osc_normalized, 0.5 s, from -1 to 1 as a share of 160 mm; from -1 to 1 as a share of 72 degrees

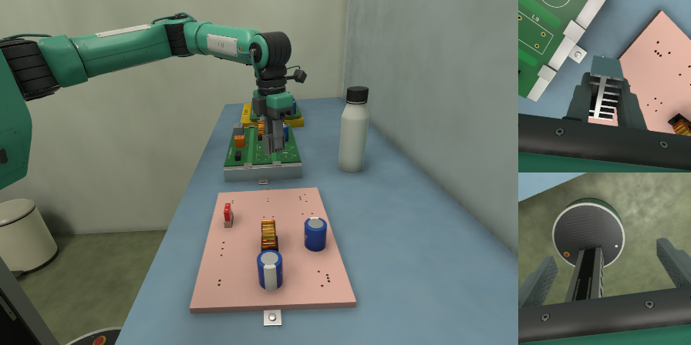R 381 -197 284, 0 0 -100, 0 -100 0, 110. L 632 327 123, 1 -1 -100, 61 -79 1, 25. Base. Camera 730 -316 380, -19 86 -47, 98 18 -7

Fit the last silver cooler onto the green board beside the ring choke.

[-0.001, 0.005, 0.001, 0.000, 0.000, 0.000, -1.00, -0.265, 0.701, -0.110, 0.003, -0.001, 0.610, 1.00, 0.000, 0.000, 0.000]
